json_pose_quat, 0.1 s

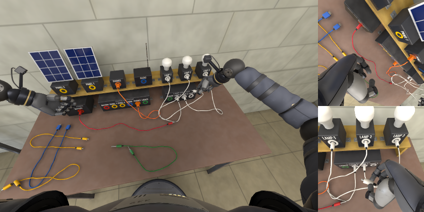R 582 -203 171, -22 49 -84, 90 -24 -37, 0, tips 17 35 106, 18 57 108, 7 45 62, -10 43 56, -22 42 51. L 466 368 231, 16 -95 -26, -19 -28 94, 7, tips 18 -32 106, 18 -63 108, 6 -44 74, -10 -40 66, -22 -39 59. Base. Head 0 53. Camera 125 0 656, 61 0 -80, 0 -100 0
{"right": {"position": [0.582, -0.203, 0.171], "rotation": [0.275, -0.785, -0.553, -0.057], "gripper": 0.000, "thumb": [0.017, 0.035, 0.106], "index": [0.018, 0.057, 0.108], "middle": [0.007, 0.045, 0.062], "ring": [-0.010, 0.043, 0.056], "little": [-0.022, 0.042, 0.051]}, "left": {"position": [0.466, 0.368, 0.231], "rotation": [0.598, 0.792, -0.026, 0.122], "gripper": 0.007, "thumb": [0.018, -0.032, 0.106], "index": [0.018, -0.063, 0.108], "middle": [0.006, -0.044, 0.074], "ring": [-0.010, -0.040, 0.066], "little": [-0.022, -0.039, 0.059]}, "base": [0.000, 0.000, 0.000], "head": [0.000, 0.920]}

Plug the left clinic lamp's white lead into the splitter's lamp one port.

{"right": {"position": [0.590, -0.209, 0.155], "rotation": [0.278, -0.827, -0.483, -0.075], "thumb": [0.021, 0.057, 0.092], "index": [0.023, 0.036, 0.093]}, "left": {"thumb": [0.017, -0.032, 0.106], "index": [0.017, -0.062, 0.108], "middle": [0.006, -0.043, 0.074], "ring": [-0.010, -0.040, 0.065]}}
